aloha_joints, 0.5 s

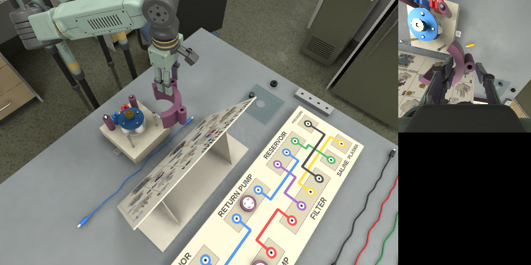R joints 59 120 -73 86 -59 107 21, 702 -67 208, -1 0 -100, -26 96 0, 47. Torso joints 601. Base. Camera 1075 -373 783, -30 37 -88, 74 67 3
[1.027, 2.102, -1.267, 1.496, -1.033, 1.873, 0.368, 0.39, 0.601, 0.000, 0.000, 0.000]

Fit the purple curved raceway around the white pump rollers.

[1.082, 2.097, -1.248, 1.474, -1.053, 1.897, 0.684, 0.31, 0.602, 0.000, 0.000, 0.000]
